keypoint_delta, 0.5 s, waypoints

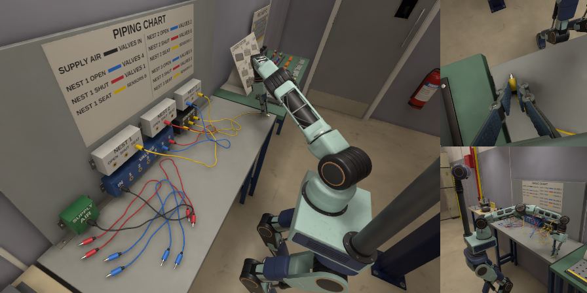R 307 672 1050, 30 94 -16, -48 0 -88, 14. Base. Camera 696, 5 67 74, 100 -8 0

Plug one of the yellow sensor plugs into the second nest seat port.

R496465492494500488507500512 B500500500
